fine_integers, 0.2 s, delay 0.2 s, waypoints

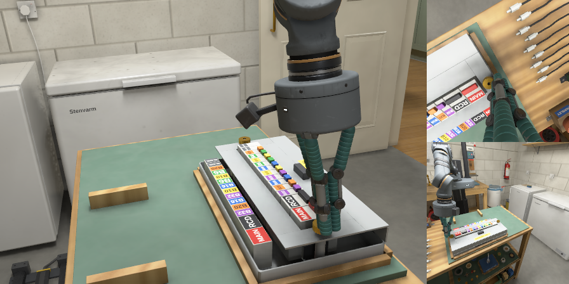R 686 -177 103, 6 -17 -98, 25 -95 18, 2. Base. Camera 435 -584 428, 22 89 -40, 97 -26 -5
68613,-17698,10268,29429,3870,582,187,0,0,0

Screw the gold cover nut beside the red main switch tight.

69734,-16409,9658,29462,3902,374,79,3,62,6
